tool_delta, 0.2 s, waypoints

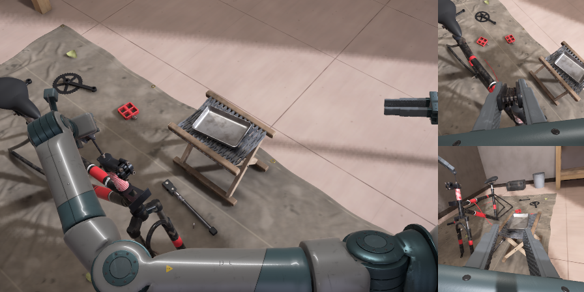R 534 1010 877, -94 26 23, 31 33 89, 45. L -349 901 688, -4 80 60, 92 -20 33, 28. Camera 1596, 1 81 58, 100 -1 0

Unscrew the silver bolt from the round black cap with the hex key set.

R501501501500500500500 L499504500548499460472
